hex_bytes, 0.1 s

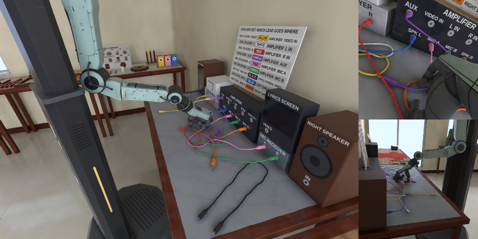R 82 512 828, -1 98 20, 100 0 6, 18, tips 23 30 129, 23 82 130, 8 52 89, -13 48 80. Base. Camera 1310, -3 49 87, 100 6 0

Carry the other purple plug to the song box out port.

800800800800800800D12800800800800800800800800800800800800800800800
